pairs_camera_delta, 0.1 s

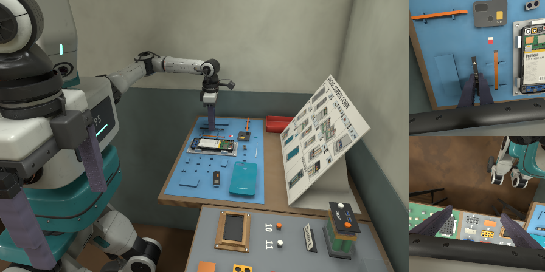R -183 113 388, 3 87 49, 14 -49 86, 128. L 32 -40 1195, 3 87 49, -15 49 -86, 10. Base. Camera 568, -3 -87 -49

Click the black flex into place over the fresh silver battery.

L: position x=+0 y=-3 z=-1 grip=-1 | base forward=+0 left=+0 turn_left=+0.0
